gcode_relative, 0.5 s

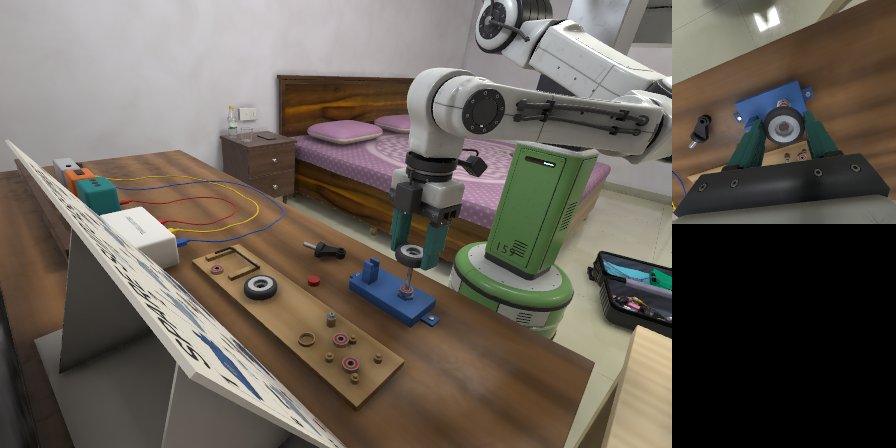R 713 165 106, 0 1 -100, -1 100 1, 54. Camera 1093 461 370, -54 -72 -44, -82 57 7

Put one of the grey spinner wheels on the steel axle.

G91 G1 X-1.2 Y0.9 Z-20.1 A-0.1 B-0.4 C0.0 S43.7
